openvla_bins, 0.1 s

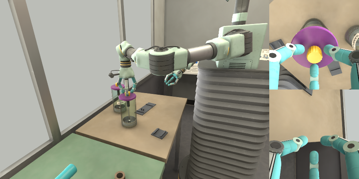R 292 -57 1293, -73 69 4, -54 -60 59, 28, tips 0 -22 147, 19 11 146, -19 11 146. L -42 14 852, 4 94 35, -87 -14 47, 42, tips 0 29 146, 25 -14 146, -25 -14 146. Base. Camera 520, -5 -94 -34

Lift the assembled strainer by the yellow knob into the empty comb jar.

128 128 128 128 128 128 52 128 128 128 128 128 128 128 128 128 129 118 120 137 121 134 75 128 128 128 128 128 128 128 128 128 128 128 128
